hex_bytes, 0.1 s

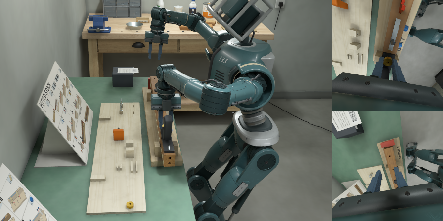R -36 651 1806, -8 99 -10, 99 8 8, 35. L 20 738 1283, 1 99 -11, 100 0 10, 24. Base. Camera 1733, 1 47 88, 100 -3 0

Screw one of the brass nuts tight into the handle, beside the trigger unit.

800800800800800800AEA80380081E800800800FFF800800800
